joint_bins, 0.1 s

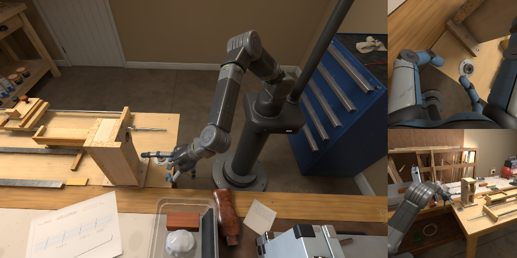R joints 72 44 50 88 99 -63 7, 449 -491 915, -1 -64 -77, -100 1 0, 46, tips 0 -31 132, 114 0 129, 0 31 132, -114 0 129. Camera 794 -387 1560, -65 -2 -76, -3 100 1

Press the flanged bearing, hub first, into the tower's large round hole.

131 126 128 132 128 130 128 78 128 128 128 128 128 128 128 128 128 128 128 128
